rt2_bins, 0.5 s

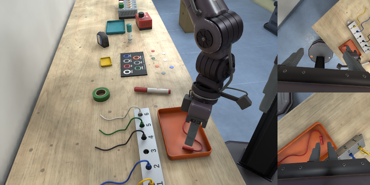R 428 -205 50, 32 0 -95, 91 27 31, 19. L 512 -18 314, 0 0 -100, 0 -100 0, 110. Camera 777 -76 512, -58 -50 -64, -62 78 -4

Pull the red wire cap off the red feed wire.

0 120 128 173 128 128 128 211 128 128 128 128 128 128 0
